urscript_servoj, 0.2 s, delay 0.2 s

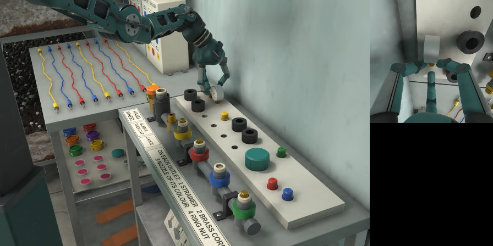R joints 17 48 38 -39 -66 -111, 616 -231 916, 3 -3 -100, -24 97 -4, 23, tips 0 -20 152, 18 10 152, -17 10 152. Torso joints 766. Base. Camera -560 -566 1468, 82 30 -48, 32 -95 -5
servoj([0.2941, 0.8343, 0.6670, -0.6721, -1.1478, -1.9311])
rq_move(215)
set_thumb([0.000, -0.020, 0.152])
set_index([0.018, 0.010, 0.152])
set_middle([-0.017, 0.010, 0.152])
set_torso([0.766])
set_base([0.000, 0.000, 0.0000])

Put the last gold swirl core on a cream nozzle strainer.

servoj([0.2940, 0.8658, 0.5344, -0.7053, -1.0695, -1.8589])
set_thumb([0.000, -0.019, 0.152])
set_middle([-0.018, 0.010, 0.153])
set_base([0.000, 0.000, 0.0006])
